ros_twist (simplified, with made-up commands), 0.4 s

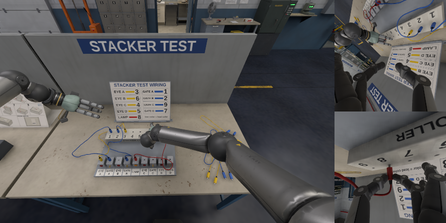R 665 41 87, 74 -24 -63, 33 95 2, 8, tips 0 -14 145, 23 78 145, 0 12 146, -23 78 145. L 615 365 314, 22 -73 -65, 61 62 -49, 23, tips 0 21 145, 23 -102 129, 0 -19 147, -23 -99 133. Base. Head 0 45. Camera 137 3 790, 70 0 -71, 0 -100 0

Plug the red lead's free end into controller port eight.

right_twist: {linear: {x: -0.001, y: 0.001, z: -0.006}, angular: {x: 0.00, y: 0.00, z: 0.00}}
right_gripper: {position: 0.000}
right_thumb: {thumb_x: 0.000, thumb_y: 0.031, thumb_z: -0.019}
right_index: {index_x: 0.000, index_y: 0.000, index_z: 0.000}
right_middle: {middle_x: 0.000, middle_y: -0.043, middle_z: -0.034}
right_ring: {ring_x: 0.000, ring_y: 0.000, ring_z: 0.000}
left_twist: {linear: {x: 0.000, y: 0.000, z: 0.000}, angular: {x: 0.00, y: 0.00, z: 0.00}}
left_gripper: {position: 0.023}
left_thumb: {thumb_x: 0.000, thumb_y: 0.000, thumb_z: 0.000}
left_index: {index_x: 0.000, index_y: 0.000, index_z: 0.000}
left_middle: {middle_x: 0.000, middle_y: 0.000, middle_z: 0.000}
left_ring: {ring_x: 0.000, ring_y: 0.000, ring_z: 0.000}
cmd_vel: {linear: {x: 0.000, y: 0.000}, angular: {z: 0.000}}
head: {pan: 0.00, tilt: 0.00}
